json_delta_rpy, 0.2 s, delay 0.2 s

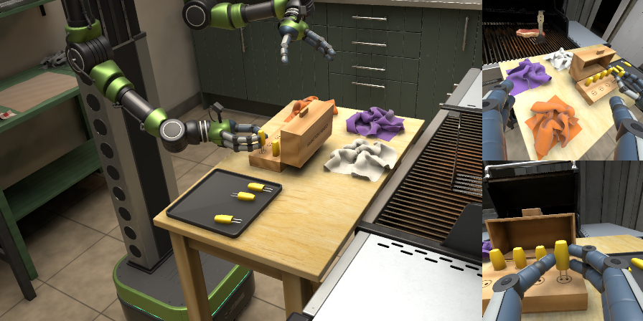R 558 -170 71, 100 0 0, 0 -100 2, 15, tips 0 -17 145, 12 15 146, -12 15 146. L 546 141 177, 67 -55 -50, -58 -81 12, 126, tips 0 75 145, 12 -74 147, -12 -74 147. Base. Camera 1203 -1117 687, -52 69 -51, 83 54 -11

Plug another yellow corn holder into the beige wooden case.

{"right": {"position": {"x": 0.0, "y": -0.1, "z": -2.8}, "grip": 0.00}}
